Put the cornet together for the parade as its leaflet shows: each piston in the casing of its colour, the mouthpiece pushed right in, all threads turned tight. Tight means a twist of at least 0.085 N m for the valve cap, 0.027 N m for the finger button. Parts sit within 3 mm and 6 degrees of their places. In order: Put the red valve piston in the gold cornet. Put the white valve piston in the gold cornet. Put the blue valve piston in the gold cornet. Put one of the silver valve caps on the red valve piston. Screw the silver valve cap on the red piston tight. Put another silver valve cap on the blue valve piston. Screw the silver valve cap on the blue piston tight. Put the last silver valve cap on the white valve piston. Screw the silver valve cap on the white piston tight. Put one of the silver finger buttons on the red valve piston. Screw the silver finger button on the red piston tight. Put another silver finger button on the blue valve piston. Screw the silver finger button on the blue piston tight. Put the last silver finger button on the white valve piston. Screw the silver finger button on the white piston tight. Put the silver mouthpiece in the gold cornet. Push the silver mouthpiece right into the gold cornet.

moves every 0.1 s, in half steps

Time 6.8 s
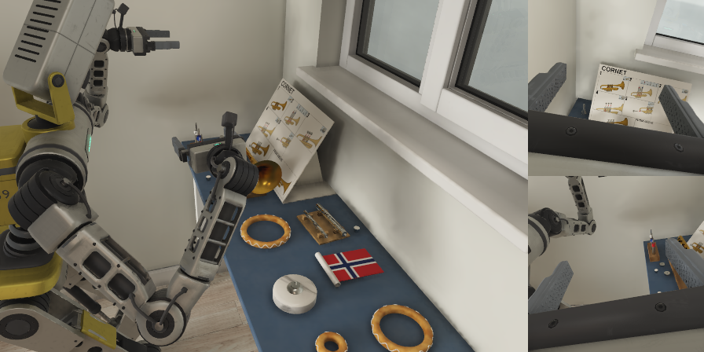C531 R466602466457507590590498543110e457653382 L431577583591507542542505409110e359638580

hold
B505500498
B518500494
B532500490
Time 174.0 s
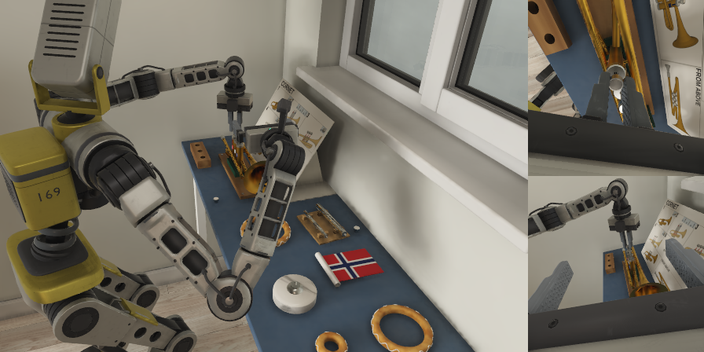C531 R498602487474507596597498526110e486653396 L478651579500600500596500470015e407609572

L500500500500610500500
L500500500500608500500
L500500500500610500500
L500500500500610500500
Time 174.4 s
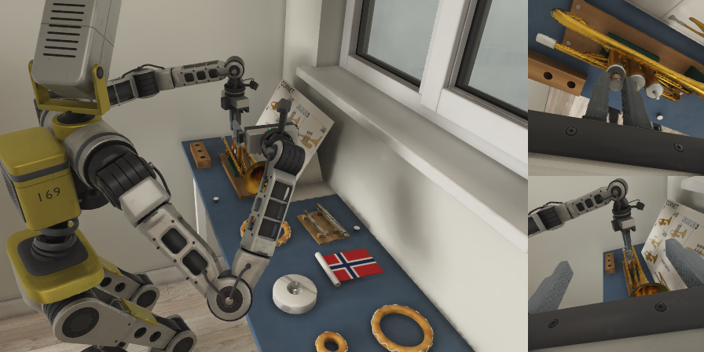C531 R498602487474507596597498526110e486653396 L478652579500600501542501409015e407608572

L500500500498610500500
L500500500498610500500
L500500500500610500500
L500500500500610500500
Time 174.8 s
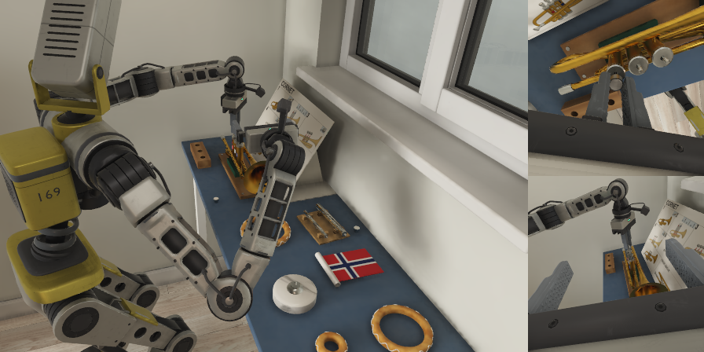C531 R498602487474507596597498526110e486653396 L478652579500600501462500408015e407608572

L500500500498610500500
L500500500498610500500
L500500500500610500500
L500500500500610500500
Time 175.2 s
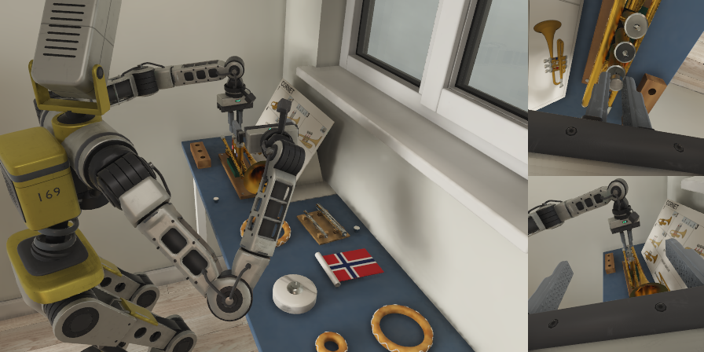C531 R498602487474507596597498526110e486653396 L478652579500600500406500466015e407607572

L500500500500610500500
L500500500500610500500
L500500500500610500500
L500500500498610500500
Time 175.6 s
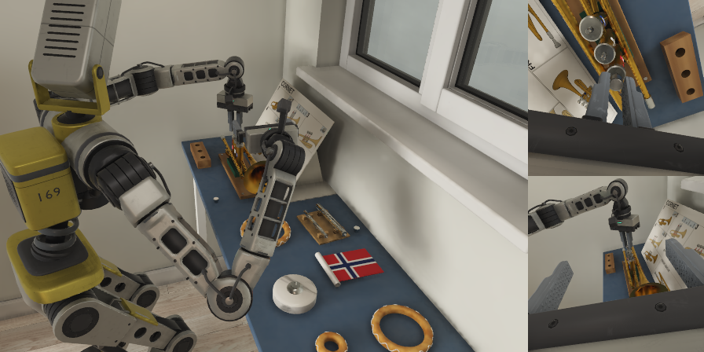C531 R498602487474507596597498526110e486653396 L478652579500600500412500547016e407607572

L500500500498610500500
L500500500500602500500
L500500500502564500500
L500500500500524500500
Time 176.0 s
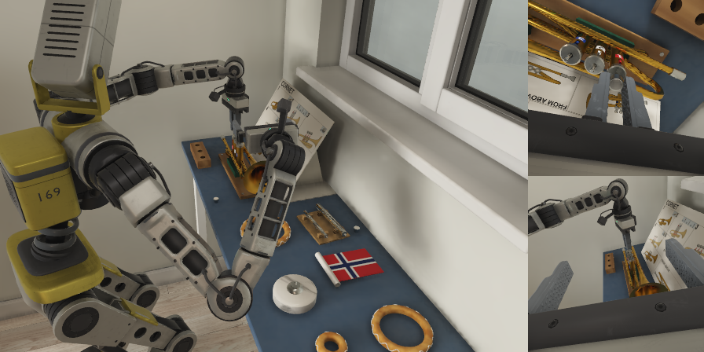C531 R498602487474507596597498526110e486653396 L478652579500600500452500588016e407606572

hold
hold
L500500500500500500510
L500500500500502500506
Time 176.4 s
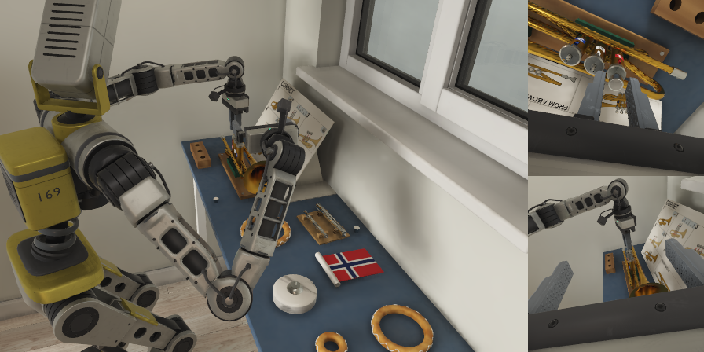C531 R498602487474507596597498526110e486653396 L478652579500600500452500588026e407606572

hold
hold
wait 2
L500500500500500500478
hold
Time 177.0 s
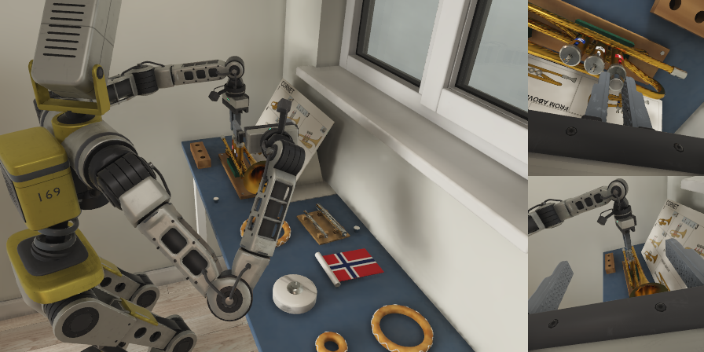C531 R498602487474507596597498526110e486653396 L478652579500600500453500588016e407606572

hold
hold
L500500500500512500500
L500500500500534500500
L500500500500538500500
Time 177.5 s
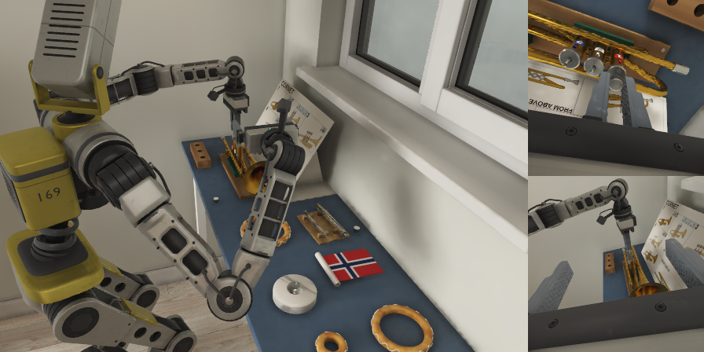C531 R498602487474507596597498526110e486653396 L478652579500600500464500593015e407606572

hold
L500500500500496500500
L500500500500476500500
L500500500500472500500
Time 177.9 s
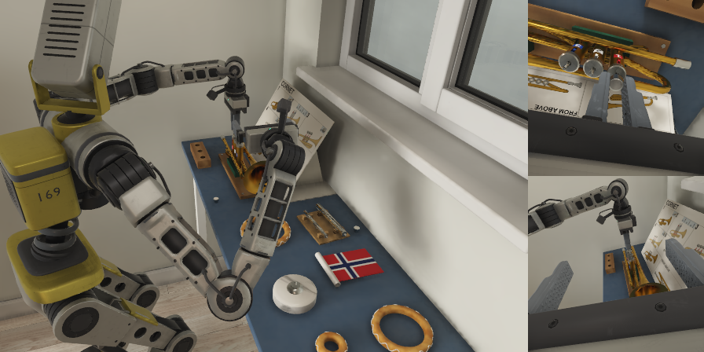C531 R498602487474507596597498526110e486653396 L478652579500600500464500593015e407606572

hold
L500500500500496500500
hold
hold
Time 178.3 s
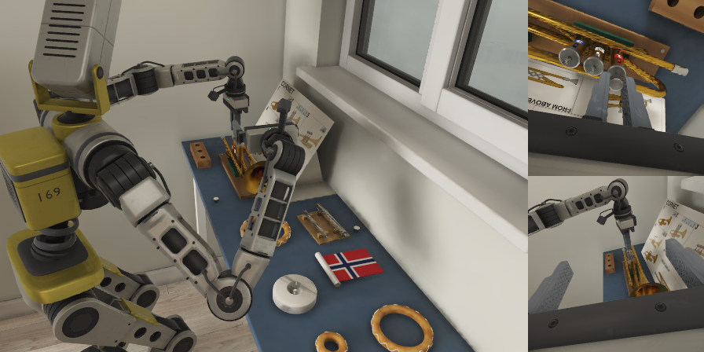C531 R498602487474507596597498526110e486653396 L478652579500600500458500591015e407606572

L500500500500500500510
hold
hold
hold
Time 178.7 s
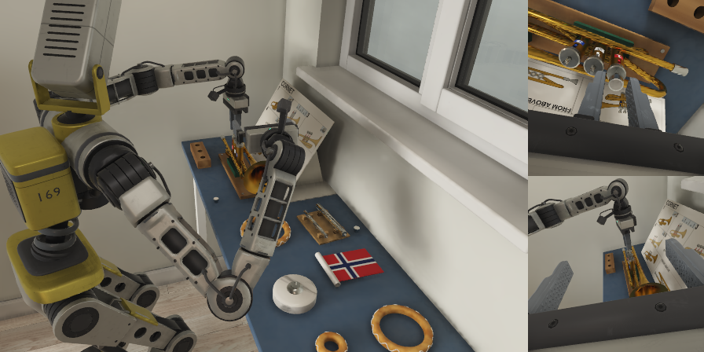C531 R498602487474507596597498526110e486653396 L478652579500600500458500591025e407606572

L500486500
L500464498
L493464483496484501500
L485492460489456506500
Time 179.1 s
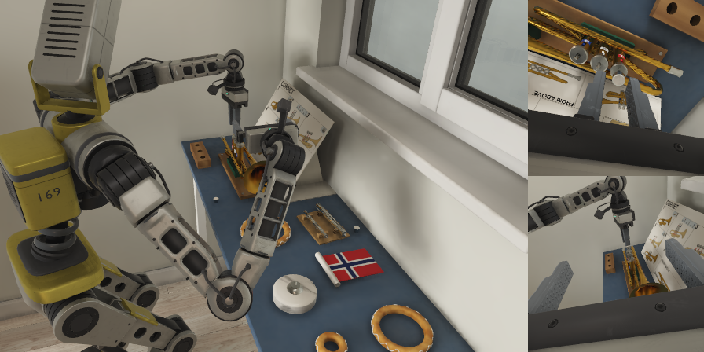C531 R498602487474507596597498526110e486653396 L477646576499600498449501586025e407604572

L480516447484436511500
L477526439482430511500
L476530435482428511500
L476530435482428511500
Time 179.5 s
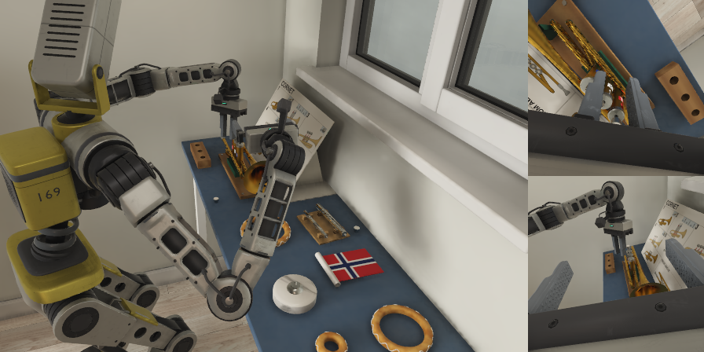C531 R498602487474507596597498526110e486653396 L472652563496598483412505548025e404609574

L478530435482428511500e480542512
L479530437482428513500e473544511
L483530436481428507500e464540514
L485528436480428500500e447536522
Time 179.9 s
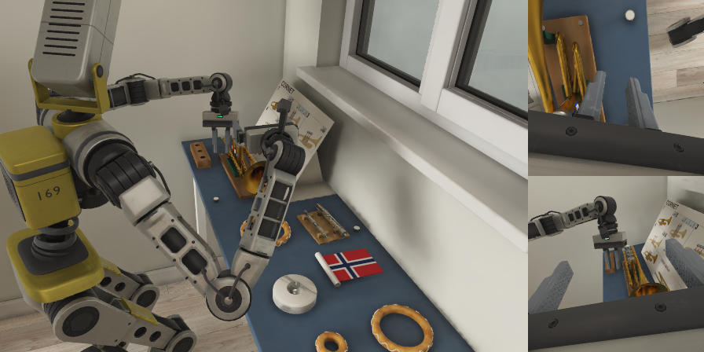C531 R498602487474507596597498526110e486653396 L468658549503595469400502496025e397617577

L485528438481428493500e439540521
L485528440480428489500e434540518
L488528441482428489500
L488528445482428489500
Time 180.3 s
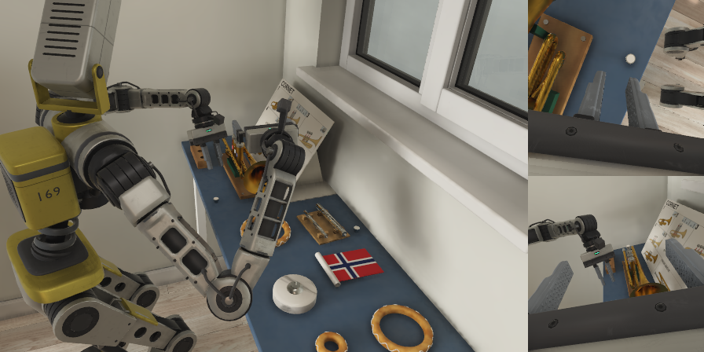C531 R498602487474507596597498526110e486653396 L465665535529589465417505444025e384625581

L491530451480428489500
L493530459480428489500
L494538467484430489500
L494548475487430486500
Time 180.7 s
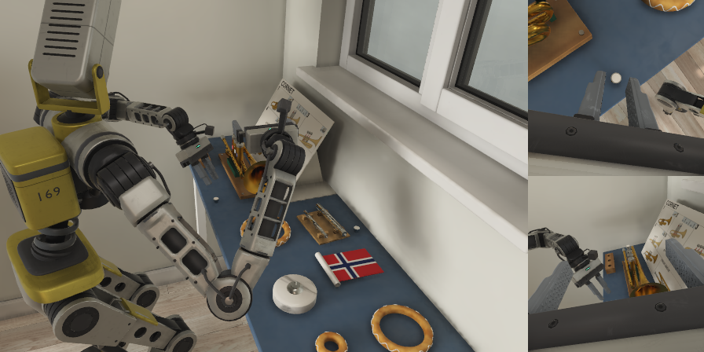C531 R498602487474507596597498526110e486653396 L463672527553581476458501409025e375634580

L497548482491438483500
L501538494496452487500
L502524502499470492500
L503510504499488496500
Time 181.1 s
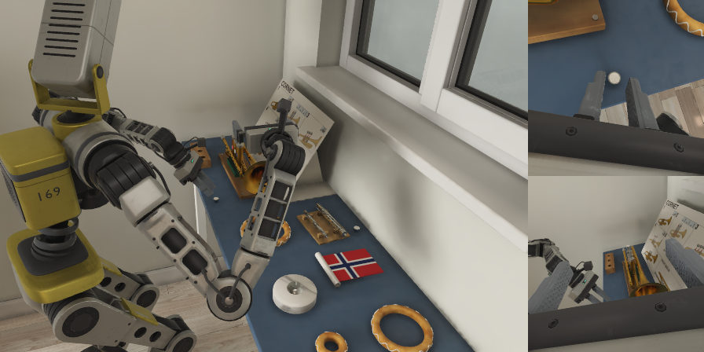C531 R498602487474507596597498526110e486653396 L463679526565576492487500401025e372645575

hold
hold
L500500500
L504504499
L512510498
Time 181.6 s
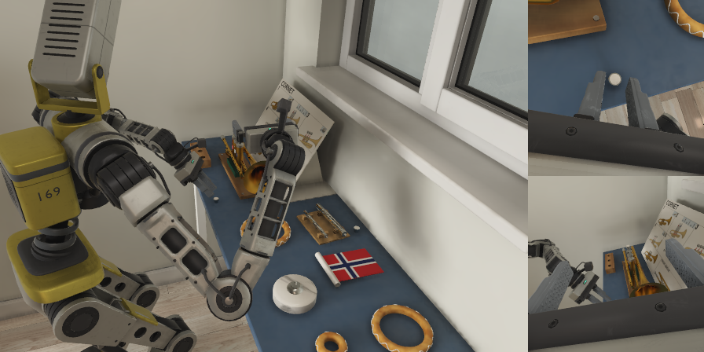C531 R498602487474507596597498526110e486653396 L464680526565576492487500401025e372645575

L516516497
L514518498
L510518498
L504520499
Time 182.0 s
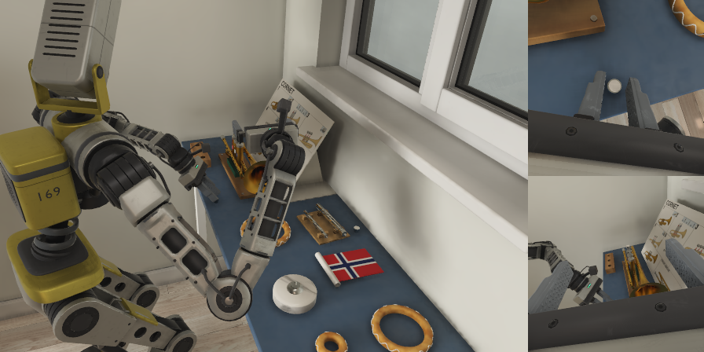C531 R498602487474507596597498526110e486653396 L466684525565576492487500401025e374647574

L500516500
hold
hold
hold
L500500500500500500474
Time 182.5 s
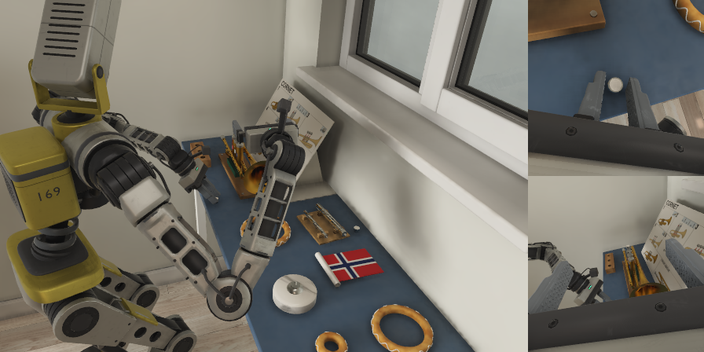C531 R498602487474507596597498526110e486653396 L466686525565576492487500401025e373648573

hold
hold
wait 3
L500480502500486500500
L504458510500470500500
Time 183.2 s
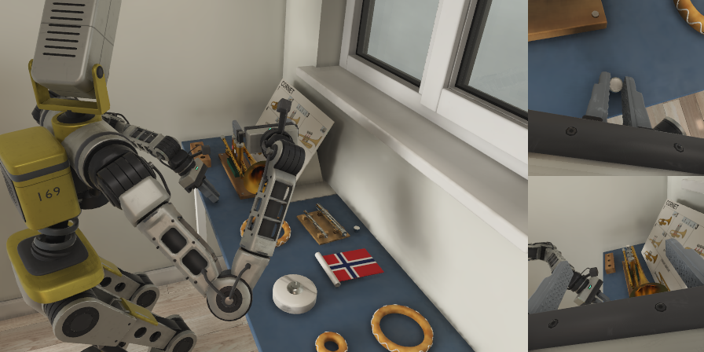C531 R498602487474507596597498526110e486653396 L467684525565576494491500400015e374649573

L511444527500456500500
L520440543500444500500
L524440557500436500500
L528442566500434500500e572472491
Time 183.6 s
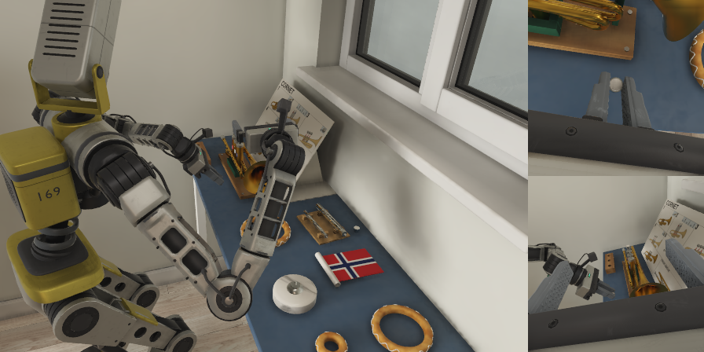C531 R498602487474507596597498526110e486653396 L470671534563575520531499405015e384649570

L531442574500432502500e578440505
L532442576500432502500e578422506
L529442574500432500500e572414504
L527440572502432500500e566410496
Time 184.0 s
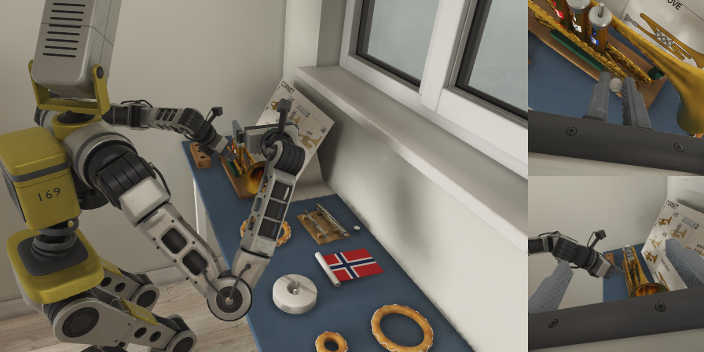C531 R498602487474507596597498526110e486653396 L477659550544576548574500432015e400634571

L526442568500436500500e559410490
L523450559500442500500e550416485
L516464544500456500500e536434486
L511478529500470500500e522456488
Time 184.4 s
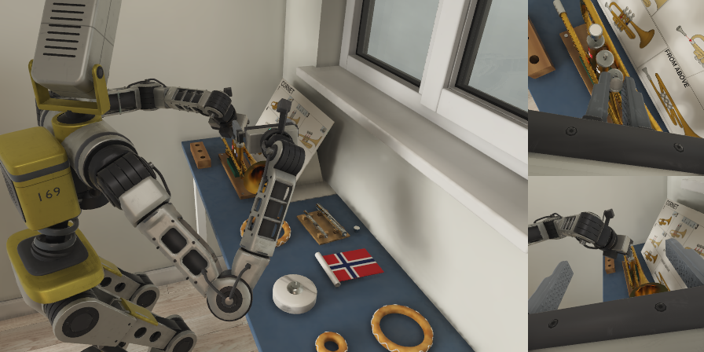C531 R498602487474507596597498526110e486653396 L482648563520576562595500470015e411616568

L507496519500482500500e513476492
L504508511502490500500e504488497
L503510506e500496500
hold
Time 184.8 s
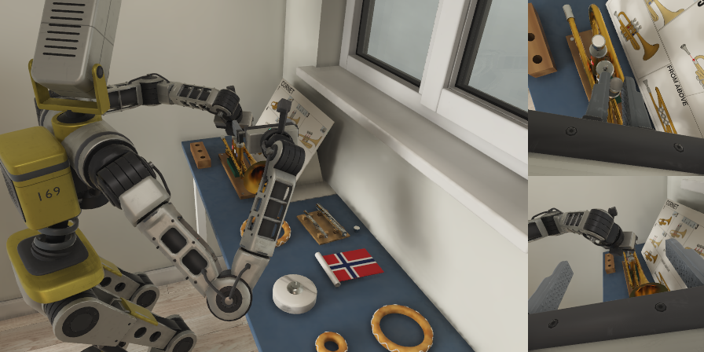C531 R498602487474507596597498526110e486653396 L483648566514575564598500479015e413613567

hold
hold
hold
L500502498e496492503
L500504498e498482502
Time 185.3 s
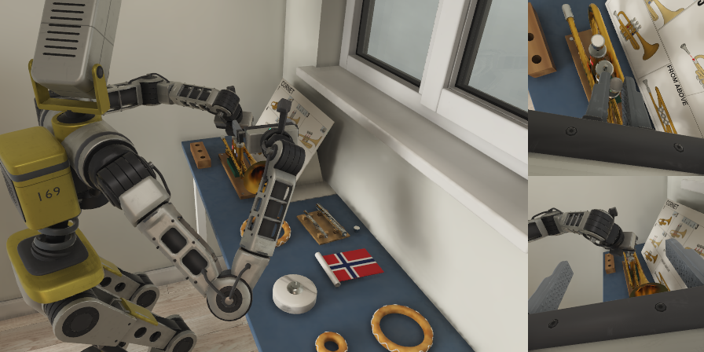C531 R498602487474507596597498526110e486653396 L483649566514575564598500478015e413612567

L500506500e498484502
L500506500498500500500e498488502
L500504500e496490503
L500504500e500494500
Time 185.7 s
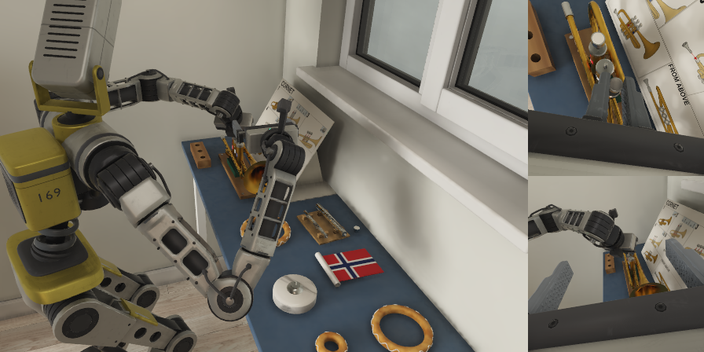C531 R498602487474507596597498526110e487653396 L483650566514576564598500479015e413609567

L500506500e502492500
Le500492500
hold
hold
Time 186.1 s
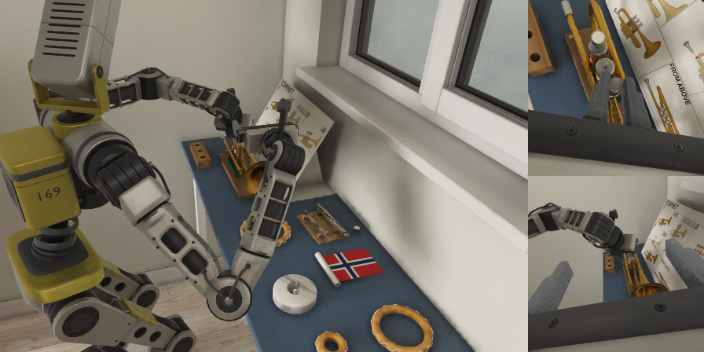C531 R498602487474507596597498526110e486653396 L483650566514576564598500479015e413608567

hold
L500502500500500500510
L500502500500500500507
hold
hold
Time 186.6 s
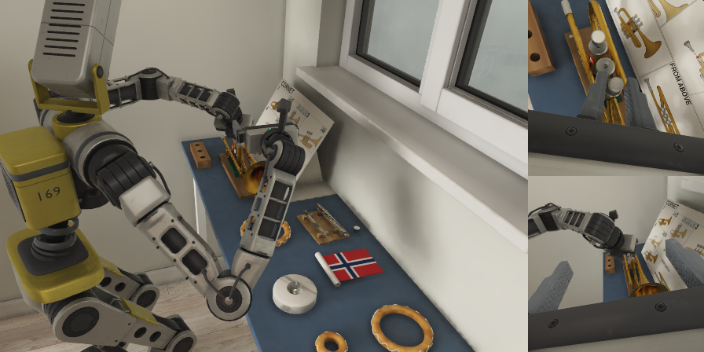C531 R498602487474507596597498526110e486653396 L483651566514576564598500479022e413608567

L500500500490490500500
Re500502500 L498500502470470503500e510486490
Re500502498 L498502500454454504500e514480487
L498500498447446499500e510486490
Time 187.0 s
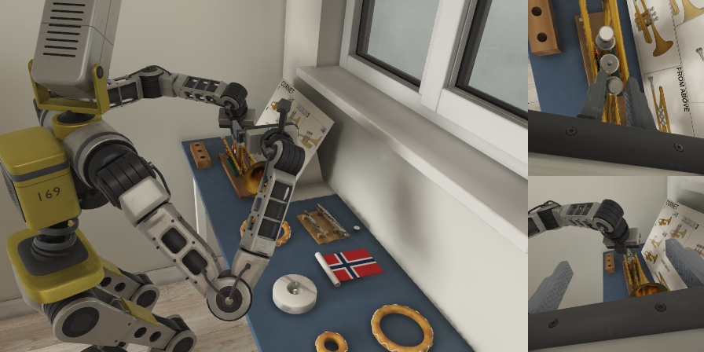C531 R498602487474507596597498526110e486653396 L482651566501587549600499499022e415606566

L499502496444444492500
L499502496443444486500
L500502498451440484500
L500500498467432486500
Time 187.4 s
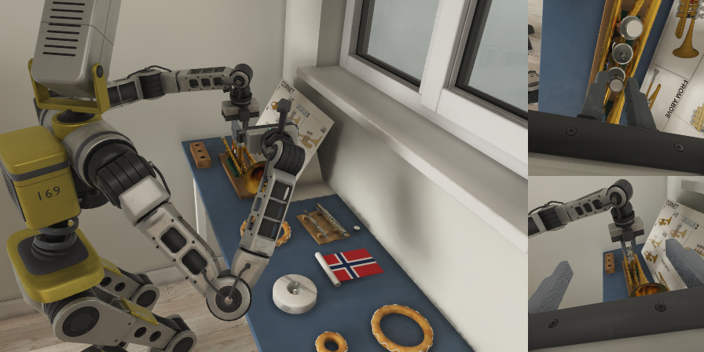C531 R498602487474507596597498526110e486653396 L482651565497600509591499542022e413608567

L502500498482430489500
L502502500493434495500
L500500502498452498500
L500500500500478500500
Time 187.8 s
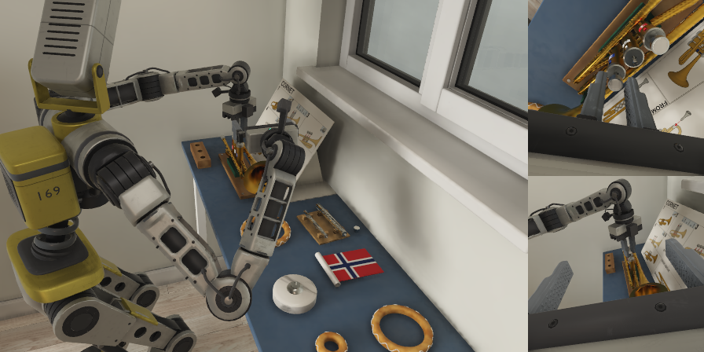C531 R498602487474507596597498526110e486653396 L483651565500600500562500579022e412610568

hold
hold
hold
L500500500500500500478
hold
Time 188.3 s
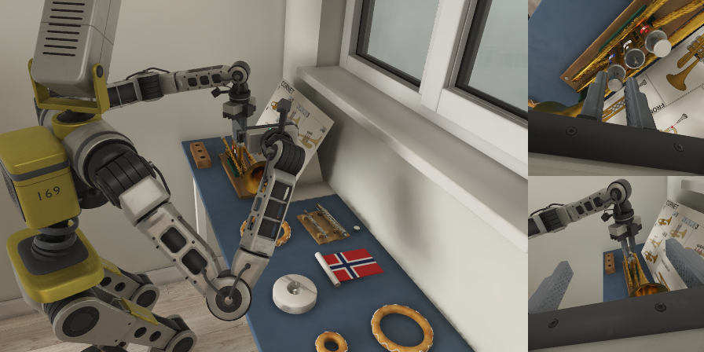C531 R498602487474507596597498526110e486653396 L482651565500600500560500580016e412610568

hold
hold
L500500500500526500500
L500500500500570500500
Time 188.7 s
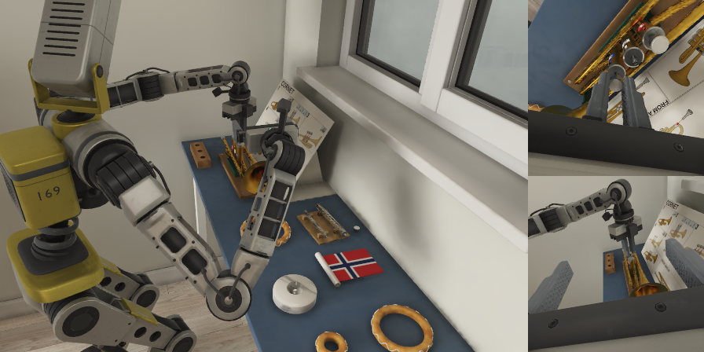C531 R498602487474507596597498526110e486653396 L482651565500600500571500570015e412610568

L500500500500600500500
L500500500500610500500
L500500500500612500500
L500500500500612500500
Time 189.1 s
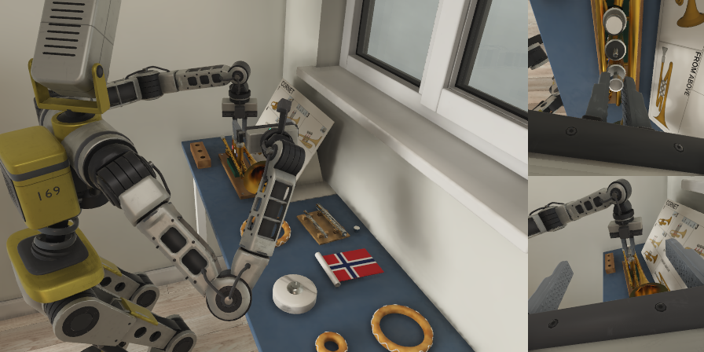C531 R498602487474507596597498526110e486653396 L483651565500600500600500495015e412609568

L500500500500612500500
L500500500500612500500
L500500500500612500500
L500500500500612500500
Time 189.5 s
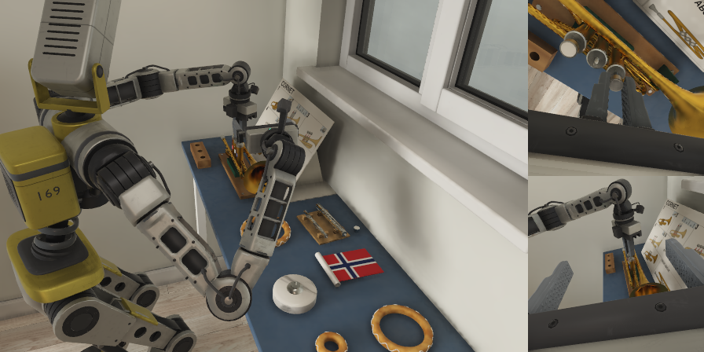C531 R498602487474507596597498526110e486653396 L483651565500600500562500422015e412608568

L500500500500612500500
L500500500500612500500
L500500500500612500500
L500500500498612500500
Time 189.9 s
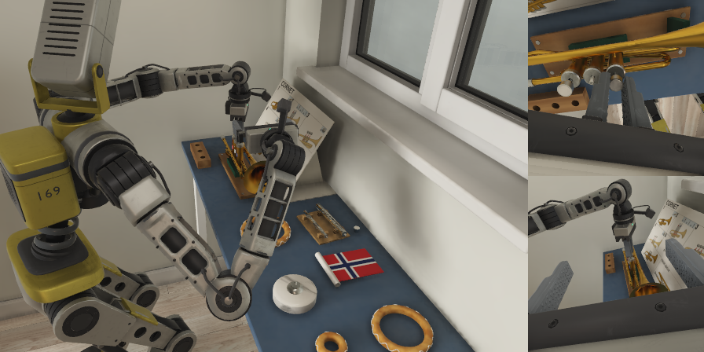C531 R498602487474507596597498526110e486653396 L483651565500600501493501400015e411607568

L500500500498612500500
L500500500500612498500
L500500500500612498500
L500500500500612500500
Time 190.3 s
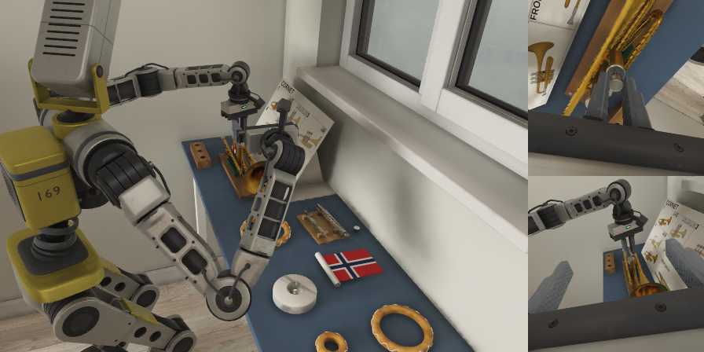C531 R498602487474507596597498526110e486653396 L482651565500600500415500448015e411606569

L500500500500612500500
L500500500500612500500
L500500500500612500500
L500500500500612500500
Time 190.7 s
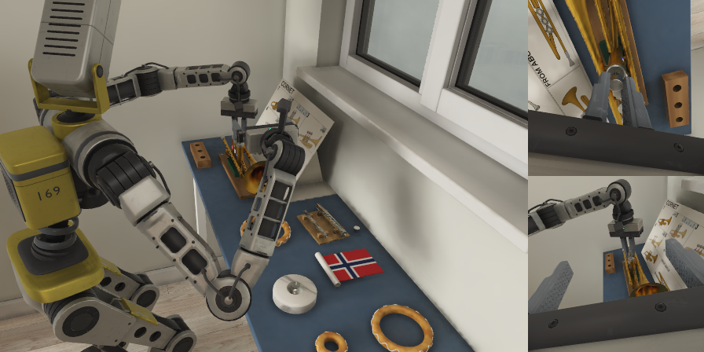C531 R498602487474507596597498526110e486653396 L482651565500600500404500530015e411606569

L502500500500612500500
L502500500500612500500
L500500500500612500500
L500500500500612500500
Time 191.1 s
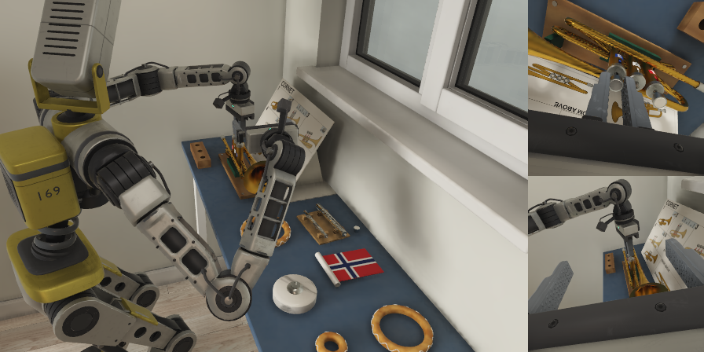C531 R498602487474507596597498526110e486653396 L482651565500600500459500591015e411605569

L500500500500588500500
L500500498500542500500
hold
hold
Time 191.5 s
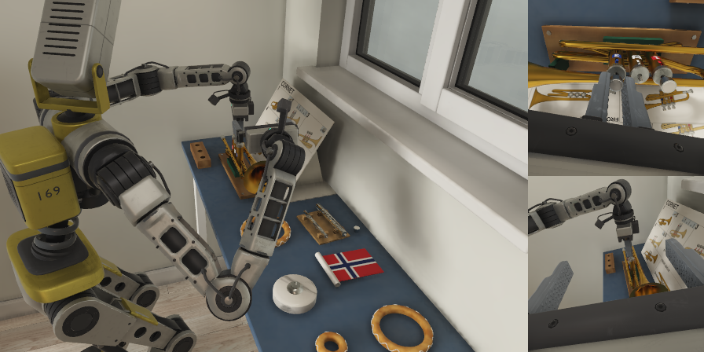C531 R498602487474507596597498526110e486653396 L482651565500600500487500599015e411605569

L502500500498500500510
L502500500498500500506
L500500500500500500500
hold
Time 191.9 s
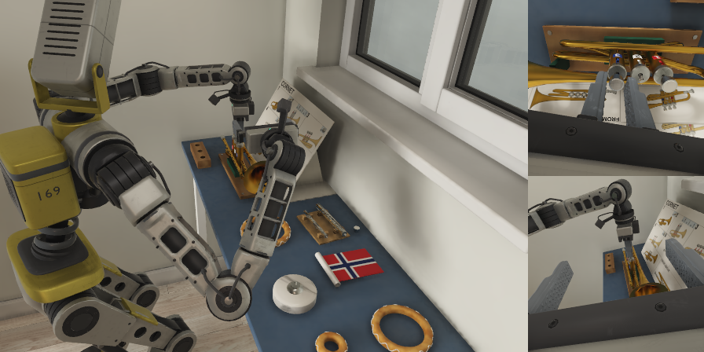C531 R498602487474507596597498526110e486653396 L483651565500600500487500599021e411605569

L500500500500492500500
L500500500500452500500
L500500500500408500500
L500500500500390500500
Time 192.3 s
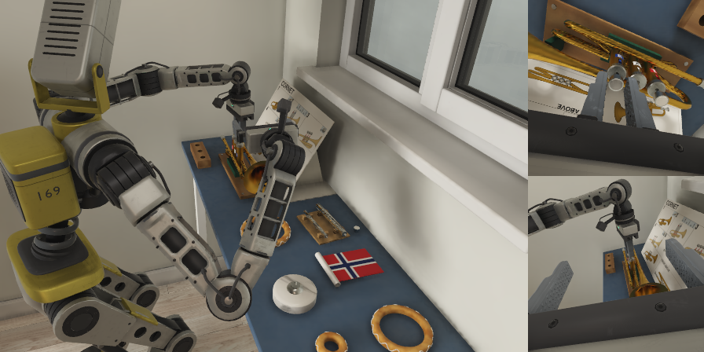C531 R498602487474507596597498526110e486653396 L483651565500600500453500588021e411605569

L500500500500386500500
L500500500500386500500
L500500500500386500500
L500500500500384500500
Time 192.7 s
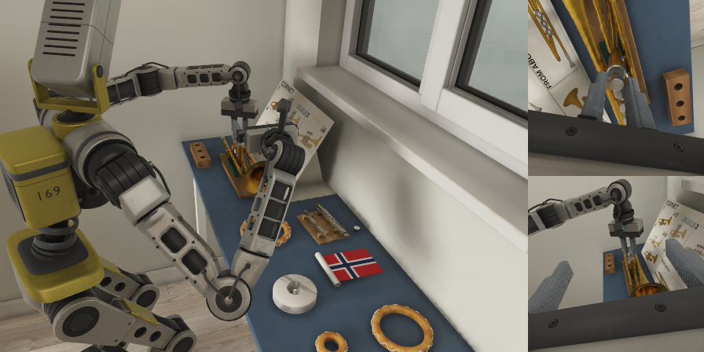C531 R498602487474507596597498526110e486653396 L483651565500600500401500511021e411606569

L500500500500384500500
L500500500500386500500
L500500500500386500500
L500500500500386500500
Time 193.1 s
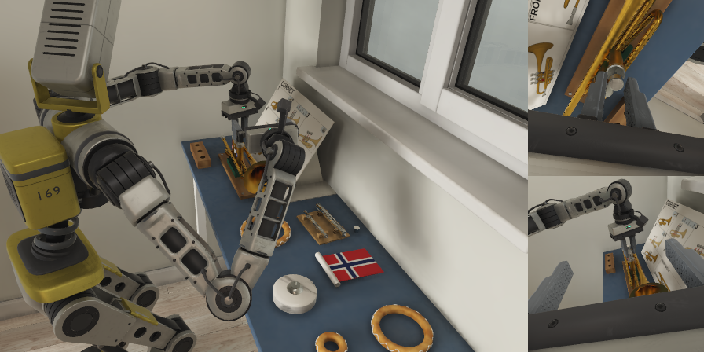C531 R498602487474507596597498526110e486653396 L483651565500600500427500431021e411606569

L500500500500386500500
L500500500500384500500
L500500500500384500500
L500500500502386500500e500510500
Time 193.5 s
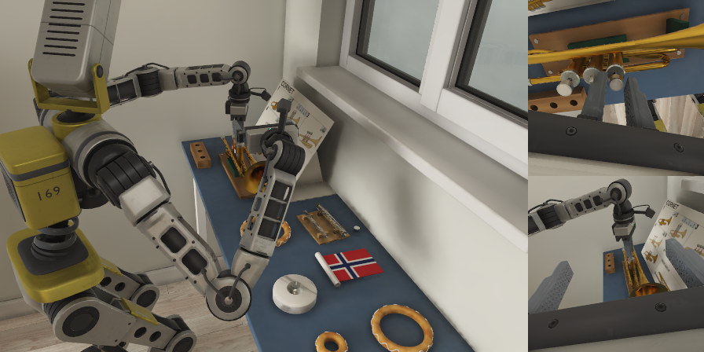C531 R498602487474507596597498526110e486653396 L483651565500600500495500400021e411606569

L500500500502386500500
L500502498500386500500
L500500500500386500500
L500500500500386500500
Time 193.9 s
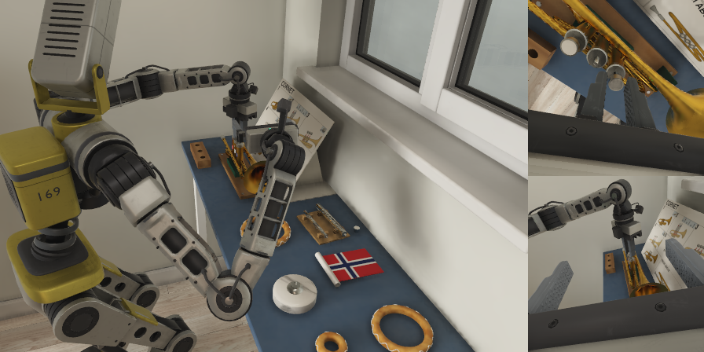C531 R498602487474507596597498526110e486653396 L483651565500600500579500439021e411608569

L500500500500384500500
L500500500500384500500
L500500500500394500500
L500500500500434500500
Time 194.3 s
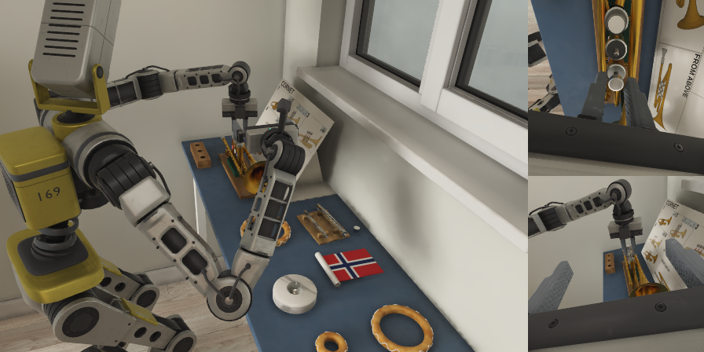C531 R498602487474507596597498526110e486653396 L483651565500600500600500509021e411608568

L500500500500476500500
hold
hold
L500500500500502500478
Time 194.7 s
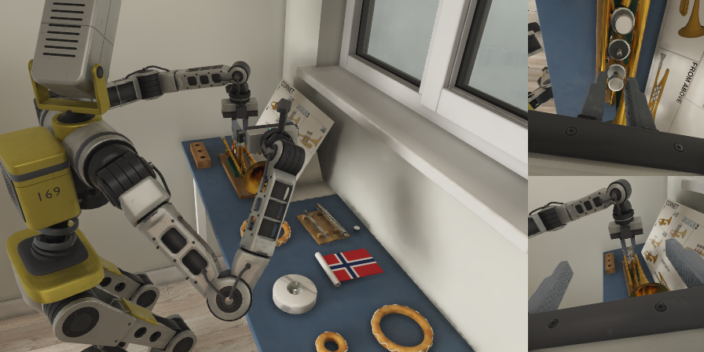C531 R498602487474507596597498526110e486653396 L483651565500600500598500519021e411608568

hold
L500500500500500500500
hold
L500500500500508500500
L500500500500548500500
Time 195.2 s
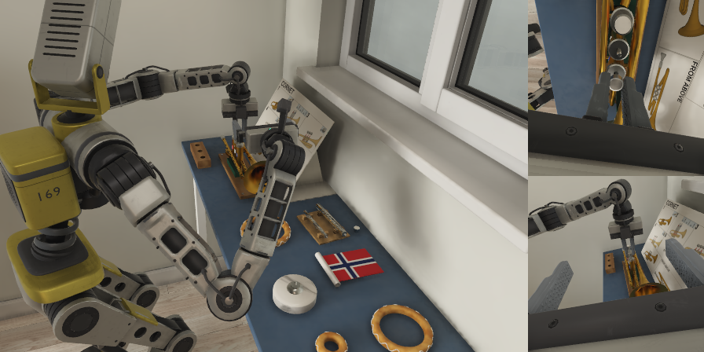C531 R498602487474507596597498526110e486653396 L483651565500600500599500517015e411608568

L500500500500592500500
L500500500500610500500
L500500500500614500500
L500500500500616500500
